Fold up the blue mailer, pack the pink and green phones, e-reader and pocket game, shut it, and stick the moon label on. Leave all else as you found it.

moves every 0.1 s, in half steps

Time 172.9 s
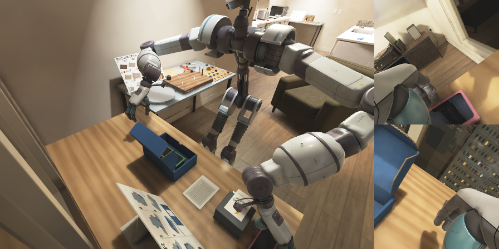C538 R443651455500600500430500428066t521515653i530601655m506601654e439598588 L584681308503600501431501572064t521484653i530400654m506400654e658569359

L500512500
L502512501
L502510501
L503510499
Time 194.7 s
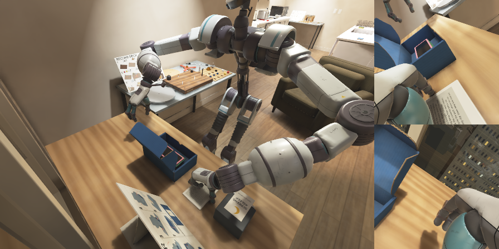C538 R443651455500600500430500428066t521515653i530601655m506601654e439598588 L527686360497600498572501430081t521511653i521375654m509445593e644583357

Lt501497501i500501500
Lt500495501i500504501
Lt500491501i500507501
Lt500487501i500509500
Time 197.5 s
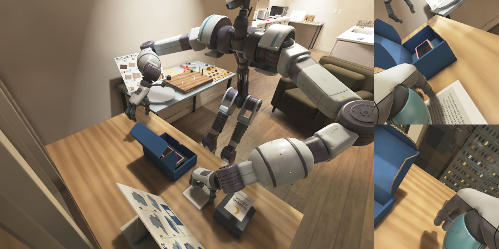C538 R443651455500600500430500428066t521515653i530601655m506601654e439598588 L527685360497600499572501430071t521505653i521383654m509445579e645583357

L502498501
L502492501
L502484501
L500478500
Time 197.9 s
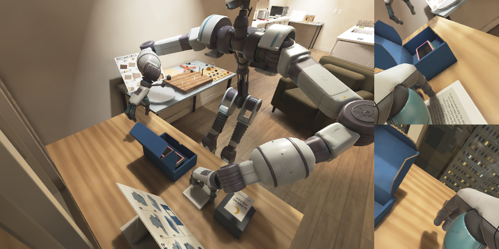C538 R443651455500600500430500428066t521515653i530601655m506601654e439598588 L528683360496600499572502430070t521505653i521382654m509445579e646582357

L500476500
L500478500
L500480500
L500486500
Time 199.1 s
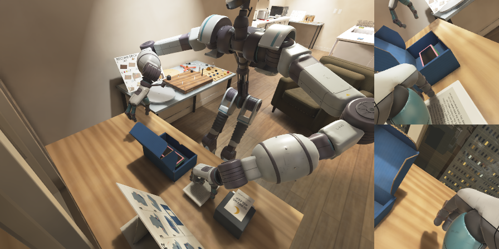C538 R443651455500600500430500428066t521515653i530601655m506601654e439598588 L528678360496600499572502430070t521505653i521382654m509445579e647580357

L502402501502496501500e524454500
L505386506502480501500e543448505
L510412517501462498500e555456511
L514446519501448498500e560464515
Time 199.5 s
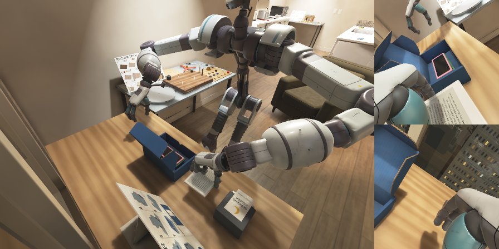C538 R443651455500600500430500428066t521515653i530601655m506601654e439597588 L529659362497600499581502441070t521504653i521382654m509445579e656571358

L515476520500442500500
L514496522500444500500
L511494520500448500500
L512496521502448501500
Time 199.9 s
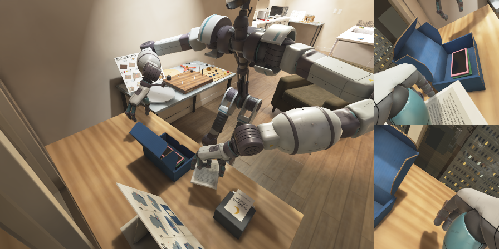C538 R443651455500600500430500428066t521515653i530601655m506601654e439598588 L532655366499600498598501478070t521504653i521382654m509445579e665567361

L512498521502448501500e535522517
L513498524500446500500e532540517
L512500525500442500500e523540513
L503498531498440499500e501536503
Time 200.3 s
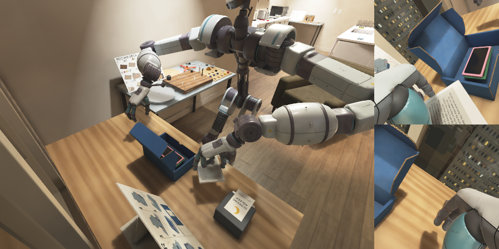C538 R443651455500600500430500428066t521515653i530601655m506601654e439598588 L534655371500600498598501518070t521504653i521382654m509445579e671572364

L486498544498438499500e468534490
L464500563498442499500e432538475
L438502576497456501500e392546467
L421506586498470499500t502476502i501524501e363554466
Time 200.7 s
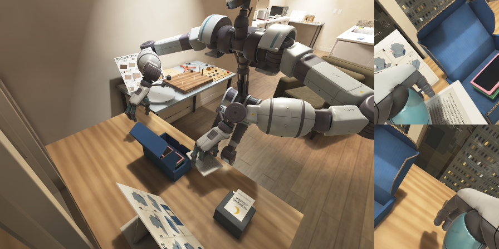C538 R443651455500600500430500428066t521515653i530601655m506601654e439598588 L530655380500600498585501553070t521504653i521382654m509445579e659580361

L411504589498478499500e348552473
L410504588499484497500e344550482
L410504588499486497500e344548494
L412504588499486497500e343546506
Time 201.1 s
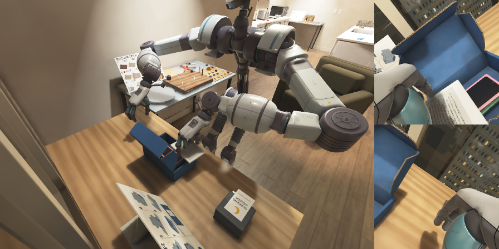C538 R443651455500600500430500428066t521515653i530601655m506601654e439598587 L510656401501600498575500566070t522505653i521383654m509445579e627591357

L411502587498486499500e343540516
L424504574498490499500e369534521
L459502542500494500500e429518514
L489498512
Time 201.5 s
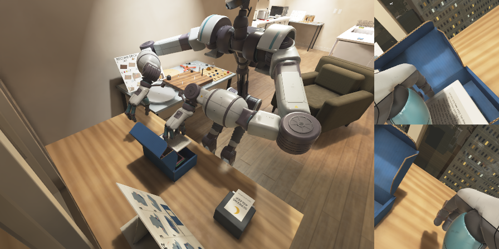C538 R443651455500600500430500428066t521515653i530601655m506601654e439598588 L495656415502600498570500572070t522505653i521383654m509445579e602598360

hold
L504498498499502502500t499476501
L500500500
hold
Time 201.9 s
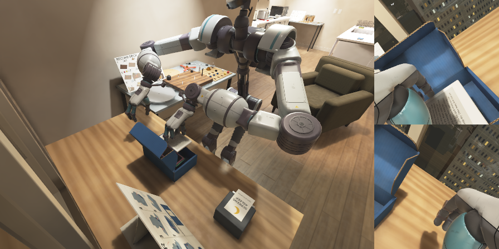C538 R443651455500600500430500428066t521515653i530601655m506601654e439598588 L495656415501600498570501572070t522505653i521383654m509445579e602598360

L492506494
L478516475
L467530463
L467540463
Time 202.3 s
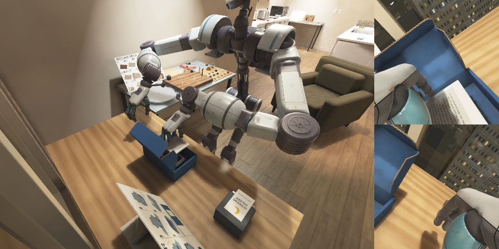C538 R443651455500600500430500428066t521515653i530601655m506601654e439598588 L491659411501600498570501572070t521505653i521383654m509445579e602599361

L476550471e497514505
L489558485500500500500e500518507
L496558495e503524509
L500548500e504524508
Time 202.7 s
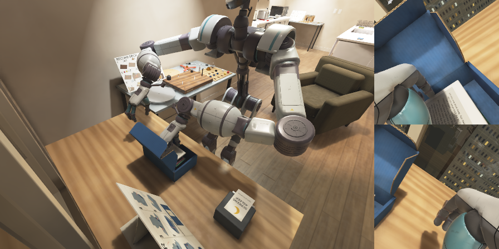C538 R443651455500600500430500428066t521515653i530601655m506601654e439597588 L488670407502600498570500572070t521505653i521383654m509445579e601603362

L502534501e504518505
L500516500e502508501
hold
hold
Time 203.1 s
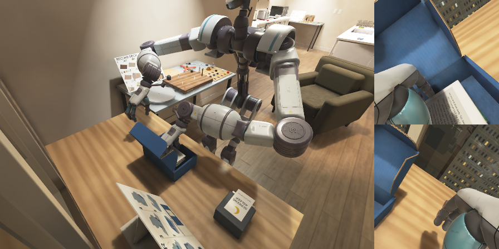C538 R443651455500600500430500428066t521515653i530601655m506601654e439598588 L488675407501600498570501572071t521505653i520383654m509445579e602605363

hold
Lt500485502i501514502
Lt500498500i500502500
Lt500501500i500499500
hold
Lt500501500
Li500500501
Lt500504500i500497500
Lt501505500i501494499m500501506
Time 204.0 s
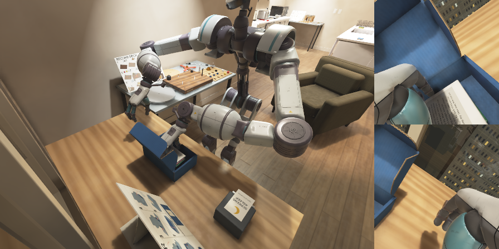C538 R443651455500600500430500428066t521515653i530601655m506601654e439598588 L488676407501600498570501572078t521510652i520379654m509445579e602605363

Lt501502501i501496500m500500507
Lt501499501m500500507
Lt500498501m500500507
Lm500500506
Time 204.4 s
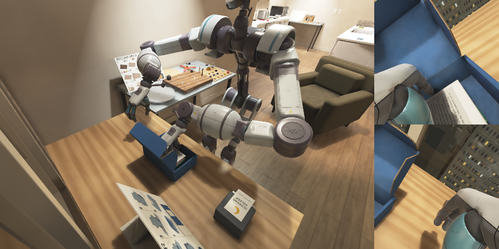C538 R443651455500600500430500428066t521515653i530601655m506601654e439598588 L488676407501600498570501572079t522510653i521375654m509445588e602605363

Lm500500505
hold
hold
hold
R498448499504500498500t500503500i500497500m500497500 L504452505
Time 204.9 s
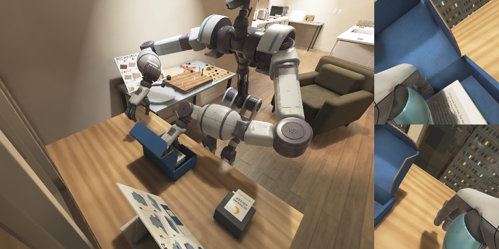C538 R443651455500600500430500428066t521515653i530601655m506601654e439598588 L488676407501600498570501572078t521509653i521375654m509445593e602605363

R497396498507500493500t500506500i500494500m500494500 L514406512e503458485
R499366494508500491500t500509500i500491500m500491500 L539396527e511452484
R504374488511500491500t500510500i500495500m500490500 L570426536e530468484
R507388461511500491500t500503500i500494500m500495500 L586458499501500498500e573476482
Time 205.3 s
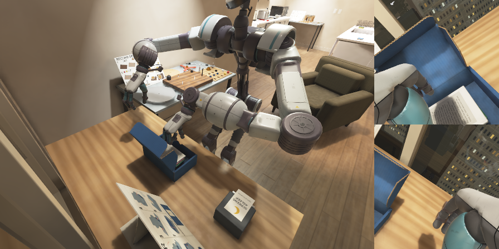C538 R443627454505600505430508429049t522523653i530593655m506592654e435590581 L495658412501600498570501571078t521509653i521375654m509445593e605598360

R511406428510500492500t500503500i500495500m500496500 L591482446503500499500e617470481
R517438395509500494500t500499500i500499500m500499500 L591496414e641464486
R525468376506500495500t500507499i500496499m500497500 L591500410e644462495
R526484372505500496500t500501500i500499500m500499500 L590496412503500499500e643458504
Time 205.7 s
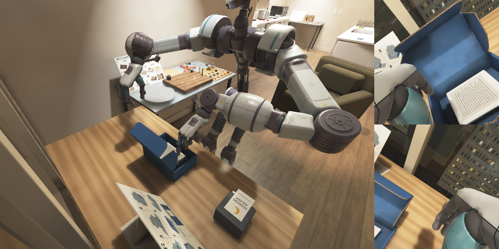C538 R446614438511599510431515429044t522525653i530590655m506589654e430590554 L512655400501600499570501571078t521509653i521375654m509445593e632591357

R523488375505500496500t500502500i500498500 L588494412e640456512
R525492376505500496500i500501500m500501500 L578492408502500501500e628454518
R524490373504500498500 L567486400502500501500e612454524
R524492373504500498500 L556482391e597458526
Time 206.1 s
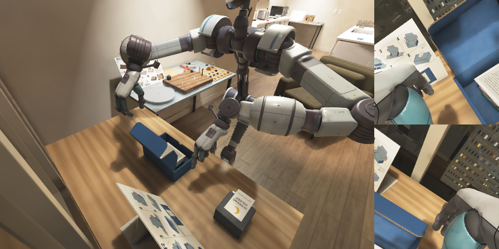C538 R452612409515598515432521430040t522528653i530588654m506588654e432590524 L530653378500600500570500571078t521509653i521375654m509445593e658581361

R524492373 L542480393e573464521
R524506381501500498500 L525488432
R521520393501500498500e537492404 L507494476
R516548435
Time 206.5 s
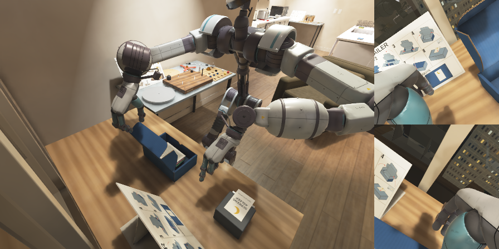C538 R457612383517597518432525431040t522528653i530588654m506588654e440587499 L536651363500600501570499571078t521509653i521375654m509445593e668576363

R510568478
R503556502497500501500
hold
R500500500
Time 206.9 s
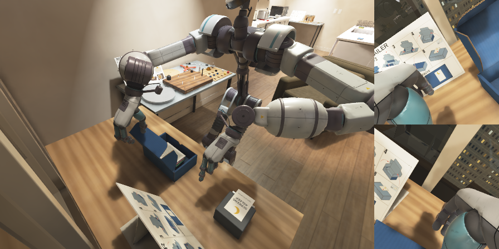C538 R458622381517597518432524431040t522528653i530588654m506588654e442592498 L536651364500600500570500571078t521509653i521375654m509445593e668576363

R501502498500500500500
R501502498
hold
R504510505
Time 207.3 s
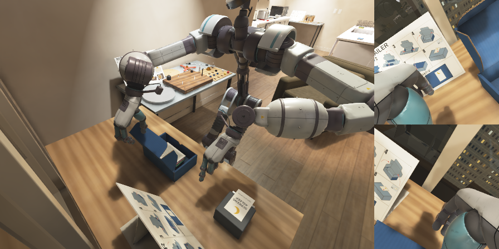C538 R458622380517597518432524431040t522528653i530588654m506588654e442592498 L536651364500600500570500571078t521509653i521375654m509445593e668576363

R511532512
R517546517
R519548518
R523540523499500502500e495520525
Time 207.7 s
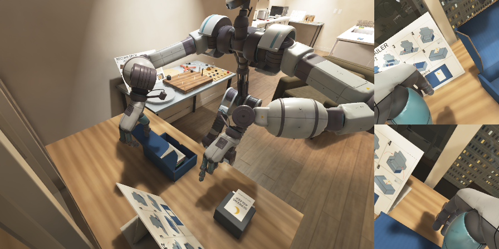C538 R461630383517597517432524430040t521528653i530588654m506588654e442597501 L536651364500600500570500571078t521509653i521375654m509445593e668576363

R529532532495500504500
R536520539492500509500
R544512545488500511500
R548510550488500511500t500499500
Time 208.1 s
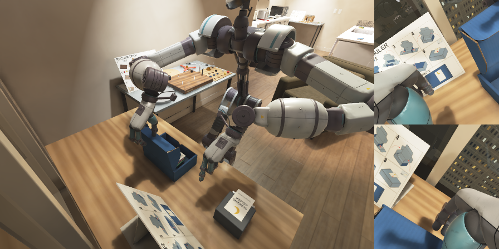C538 R468634391511599511431516429039t521529653i530588654m506588654e440601509 L536651364500600500570500571078t521509653i521375654m509445593e668576363

R548512550489500512500
R546512549489500512500e494514537
R546518549490498510500e497514537
R545522548490498510500t500499501e499520533
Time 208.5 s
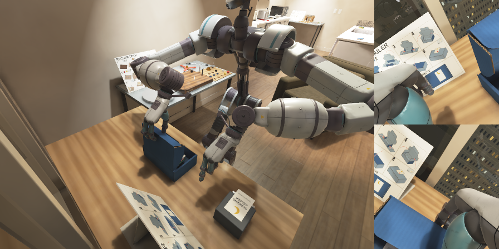C538 R478636401503600503431504428040t521528653i530589654m506589654e439605517 L536651364500600500570500571078t521509653i521375654m509445593e668576363

R544528545489500509500e503526531
R543534544489500509500e504530529
R539538542489500512500i500499500e505528528
R536546539490500510500
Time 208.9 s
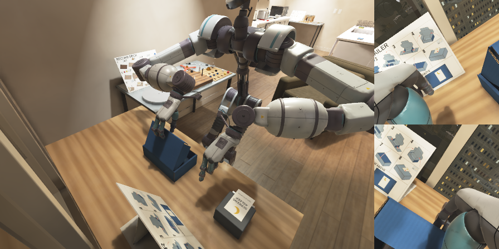C538 R486643410495600494431492428043t521525654i530589654m506589654e440610523 L536651364500600500570500571078t521509653i521375654m509445593e668577363

R532550534490500510500t500502499m500499500
R530556530492500509500
R527560528493500507500t501503499e513534524
R523552523499500502500t501504499e510524517
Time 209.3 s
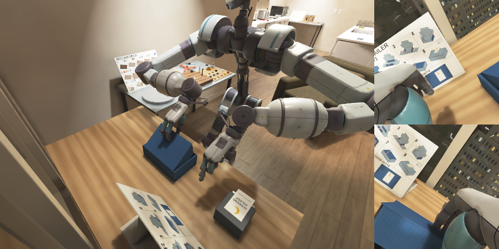C538 R492653416488598487432482429043t521525653i530588654m506589654e442618529 L536651364500600500570500571078t521509653i521375654m509445593e668577363

R518538520507500493500t500503499
R514522515515500486500t500506499i500498500
R513518514520500482500t500506499i500497499m500497499
R511514512520500482500m500497499
